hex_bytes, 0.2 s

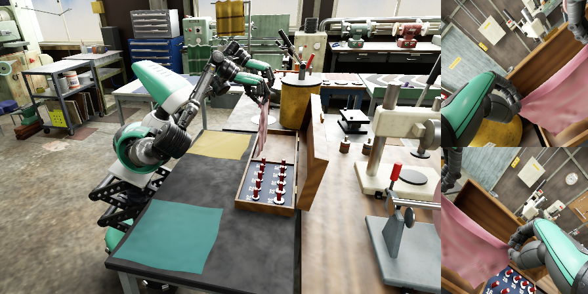R 138 351 1002, 33 94 -9, 93 -34 -13, 0, tips 16 43 122, 23 58 124, 6 56 125, -10 43 56, -22 42 51. L 189 352 1188, 32 94 -8, -87 33 36, 0, tips 16 -42 122, 24 -57 124, 6 -55 124, -10 -43 56, -22 -42 51. Base. Camera 606, -2 47 88, 100 3 0

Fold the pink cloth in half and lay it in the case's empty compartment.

800800800800800800FFF8008008008008008008008008008008008008008008007FC80C802800800800FFF800800800800800800800800800800800800800800800800800800
